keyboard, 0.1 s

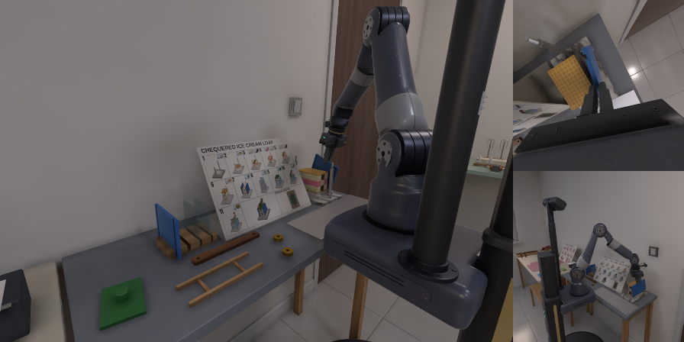R 313 220 1048, -15 96 23, 88 3 48, 7. Base. Camera 385, 0 25 97, 100 0 0

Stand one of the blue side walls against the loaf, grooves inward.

> f2 s1 q1 x7
